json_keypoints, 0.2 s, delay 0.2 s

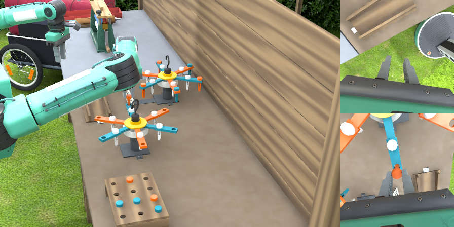R 622 64 166, 1 1 -100, -97 25 0, 21. L 438 343 255, 1 -1 -100, -77 -64 0, 28. Base. Camera -44 -1518 1038, 42 77 -49, 88 -47 1
{"right": {"points": [621.6, 62.7, 286.2, 642.1, 58.5, 166.3, 602.7, 68.9, 166.1]}, "left": {"points": [437.4, 344.2, 375.5, 420.0, 328.1, 255.4, 456.6, 358.7, 255.5]}, "base": [0.0, 0.0, 0.000]}

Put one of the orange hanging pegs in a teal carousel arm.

{"right": {"points": [621.0, 63.1, 257.0, 631.7, 61.7, 137.1, 612.3, 66.8, 137.0]}, "left": {"points": [437.3, 344.2, 375.5, 419.9, 328.0, 255.5, 456.5, 358.7, 255.5]}, "base": [-0.1, 0.1, 0.000]}
